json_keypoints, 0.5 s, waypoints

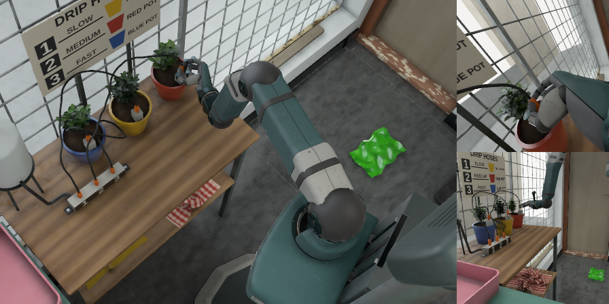R 672 -329 161, 96 11 -25, 12 -99 2, 0, tips 17 36 105, 19 57 108, 6 41 64. Camera 143 500 1487, 16 -45 -88, -84 -54 12
{"arm": {"points": [556.3, -341.8, 191.0, 670.6, -318.6, 160.9, 673.0, -338.5, 161.3], "thumb": [17.3, 35.5, 105.1], "index": [18.5, 57.2, 107.8], "middle": [5.5, 40.6, 64.2]}}

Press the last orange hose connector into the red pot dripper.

{"arm": {"points": [555.9, -341.1, 180.1, 670.1, -317.7, 150.0, 672.6, -337.6, 150.4], "thumb": [20.7, 57.6, 91.6], "index": [23.6, 35.4, 91.6], "middle": [5.5, 40.5, 64.2]}}
